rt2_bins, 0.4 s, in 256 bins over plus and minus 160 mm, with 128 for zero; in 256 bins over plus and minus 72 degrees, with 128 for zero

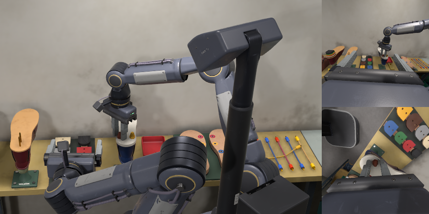R 531 -46 182, 0 0 -100, 98 22 0, 27. L 321 224 373, 81 -59 -7, -59 -81 2, 110. Base. Camera -707 751 1207, 67 -52 -53, -60 -80 4

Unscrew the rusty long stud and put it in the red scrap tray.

0 128 128 128 128 128 128 254 128 128 128 128 128 128 0 128 128 128
